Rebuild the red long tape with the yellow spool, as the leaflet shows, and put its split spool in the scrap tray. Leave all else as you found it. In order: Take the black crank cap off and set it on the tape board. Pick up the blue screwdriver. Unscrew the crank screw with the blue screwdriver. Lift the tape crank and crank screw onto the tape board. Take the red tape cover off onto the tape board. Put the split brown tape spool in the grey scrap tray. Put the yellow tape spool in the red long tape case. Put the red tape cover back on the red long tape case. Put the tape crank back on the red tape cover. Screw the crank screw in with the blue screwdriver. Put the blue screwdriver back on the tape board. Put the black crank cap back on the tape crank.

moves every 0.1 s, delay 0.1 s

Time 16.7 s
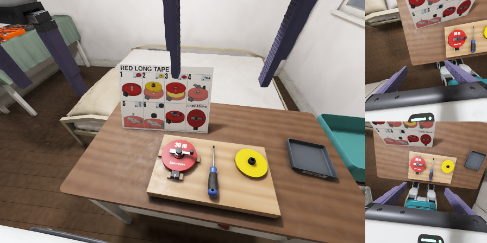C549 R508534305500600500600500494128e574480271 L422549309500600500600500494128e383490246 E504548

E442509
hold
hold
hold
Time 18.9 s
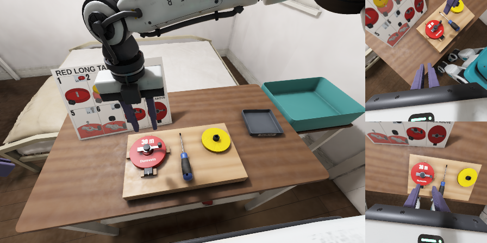C550 R474593316501600499599499515040e543506301 L414578278530593521583485447000e370563209 E492550

R488543507e484525505 L508523492506515496500e514529483
R492536506 L514523500506515495500e509514483
R495528504 L521522509506515495500e502501490
R497518501 L528521519506515496500
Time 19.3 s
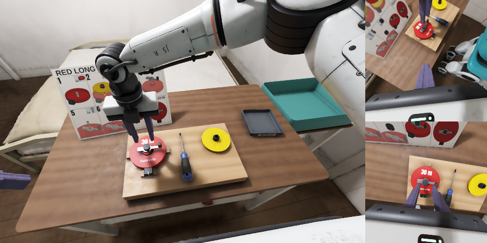C550 R470611319501600499599499515040e537516303 L420588277542588521567486427000e374570203 E492550

R500510501 L532521526507515496500
R500504501 L534521530507514495500e496498523
L536521531507514494500e502510531
L536521531508514494500e510522536
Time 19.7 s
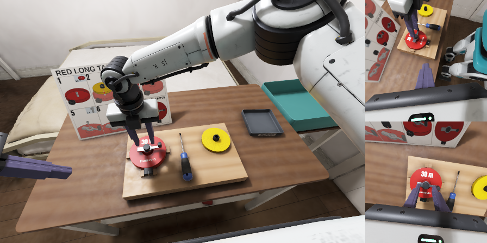C550 R469615319500600500599500515040e536517304 L434598288552583518547489413000e373569213 E492550

L536521531508514495500
L536520530507514495500
L535520529507513495500
L533520524506510496500
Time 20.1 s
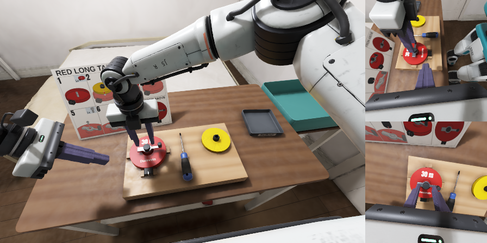C550 R469615319500600500599500515040e536517303 L452609303564576512523497403000e381582229 E492550

L531519518504507498500
L526517512502504499500
L521514507
L514509504501500500500
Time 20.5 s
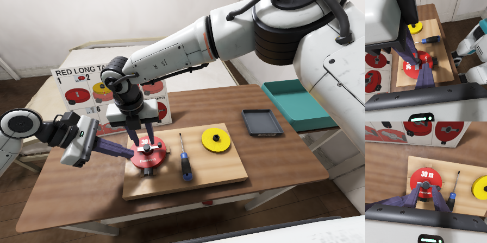C550 R469615319500600500599500515040e536517303 L463616308566574510515499401000e389589237 E492550

L508505502
hold
hold
hold
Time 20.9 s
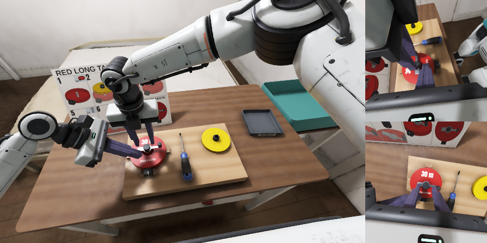C550 R469615319500600500599500515040e536517303 L466618309566574510515500401000e390590237 E492550

R500503499 L502503500
R500507499 L505507500
R500512499500500501500 L508511500
R500515499 L508513500500499500500
R501514500 L505513500
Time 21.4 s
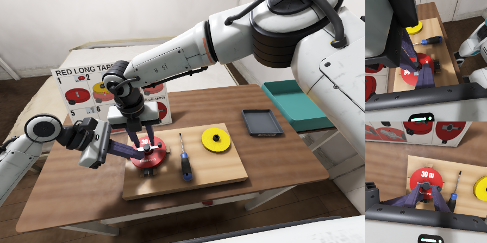C550 R469619319499600500599501515040e536520304 L469622309566574511516500401000e392592237 E492550

R500511500 L503511500
R500506500 L501509500
R500503500 L500508500
L499507500
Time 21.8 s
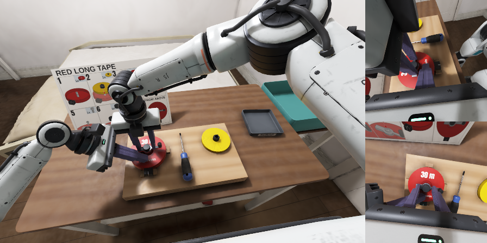C550 R469622319499600500599501515040e536522304 L470625309567574511516500401000e393593236 E492550

L499508500
hold
hold
R500500501500500500460
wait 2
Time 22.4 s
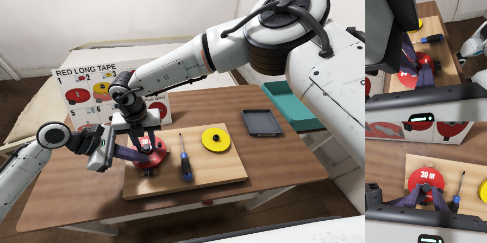C550 R469623319499600500599501515032e536522305 L470626309567573511516501401000e393593236 E492550

hold
hold
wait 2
R500499500
R500498500
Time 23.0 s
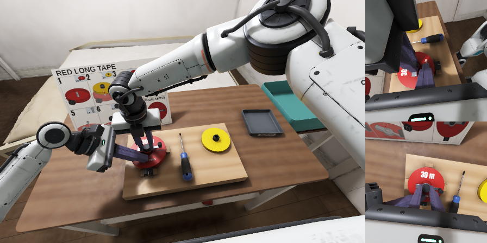C550 R469623319499600500599501515024e536522305 L470626309567573511516500401000e393593236 E492550

R499496501
R500491501
R502487501
R508486502
